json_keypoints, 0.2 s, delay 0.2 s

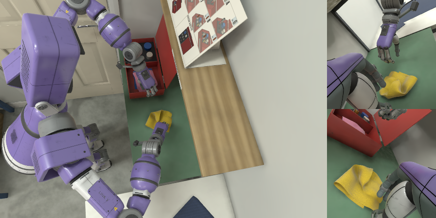R 455 -192 83, 20 1 -98, 68 72 14, 26, tips 15 27 125, 21 67 125, 4 68 125, -12 68 122. L 463 14 182, 2 -9 -100, -24 97 -9, 31, tips 15 -24 124, 21 -69 125, 4 -70 125, -13 -70 122. Base. Camera 259 -389 1113, 24 28 -93, 89 -43 11
{"right": {"points": [431.6, -192.8, 200.4, 439.6, -208.5, 79.4, 471.0, -175.6, 86.0], "thumb": [15.3, 26.6, 124.7], "index": [20.7, 67.4, 125.0], "middle": [4.2, 67.6, 125.2], "ring": [-12.3, 67.8, 121.8]}, "left": {"points": [460.0, 24.5, 301.9, 456.6, 38.7, 180.1, 468.8, -10.5, 184.7], "thumb": [14.7, -23.7, 124.0], "index": [20.9, -69.2, 125.0], "middle": [4.3, -70.0, 125.3], "ring": [-12.6, -70.1, 121.6]}, "base": [0.0, 0.0, 0.000]}

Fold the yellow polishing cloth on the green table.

{"right": {"points": [432.1, -189.1, 194.2, 448.0, -196.5, 74.6, 467.8, -176.2, 79.5], "thumb": [15.4, 36.2, 124.4], "index": [20.6, 59.6, 125.6], "middle": [4.2, 58.8, 125.3], "ring": [-12.3, 57.6, 121.9]}, "left": {"points": [466.7, 6.8, 280.8, 471.9, 11.0, 159.6, 478.4, -25.0, 164.2], "thumb": [14.8, -30.6, 124.0], "index": [20.9, -62.3, 125.1], "middle": [4.3, -61.2, 125.4], "ring": [-12.6, -61.3, 121.6]}, "base": [0.0, -0.2, 0.000]}
